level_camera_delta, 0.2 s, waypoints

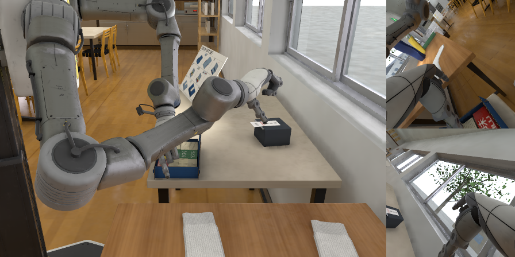R 208 271 857, 63 64 44, 40 -75 53, 74, tips 9 -10 133, 16 113 134, 7 48 85, -11 44 77. L -72 500 905, 22 97 -4, 3 4 100, 74, tips 9 10 133, 17 -112 134, 7 -47 80, -11 -44 72. Base. Camera 573, 0 39 92, 100 0 0

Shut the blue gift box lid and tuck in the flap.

R500500500500500500499t500500500i500500500m500499496r500500494 L500500500500500500499t499501500i500500501m500500500r500500500 B500500500
